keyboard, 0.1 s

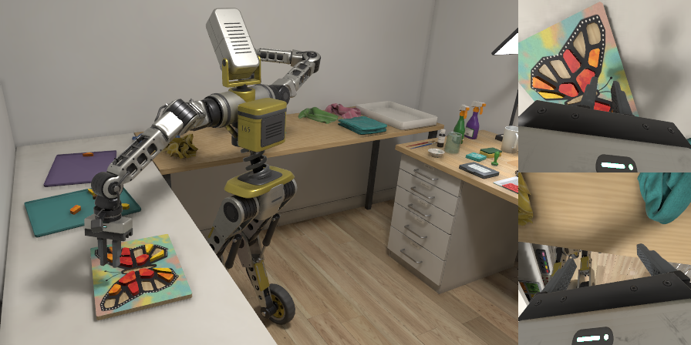R -41 492 2090, 0 100 0, 68 0 74, 110. L -384 670 959, -4 99 -16, -97 0 22, 25. Base. Camera 750, 1 39 92, 100 -1 0

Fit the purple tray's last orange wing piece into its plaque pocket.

L> a15 r2 w20 e1 z18
